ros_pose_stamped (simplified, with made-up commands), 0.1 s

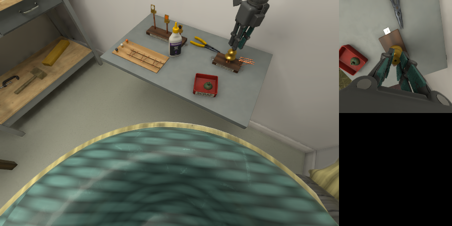R 677 -237 115, 0 1 -100, 39 -92 -1, 18. Base. Camera 114 5 505, 46 4 -89, 8 -100 0
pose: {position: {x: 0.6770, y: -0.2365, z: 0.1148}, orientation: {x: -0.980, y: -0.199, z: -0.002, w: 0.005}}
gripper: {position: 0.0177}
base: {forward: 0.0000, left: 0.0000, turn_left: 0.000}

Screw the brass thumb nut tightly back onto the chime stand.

pose: {position: {x: 0.6770, y: -0.2360, z: 0.1125}, orientation: {x: -0.980, y: -0.199, z: -0.002, w: 0.005}}
gripper: {position: 0.0000}
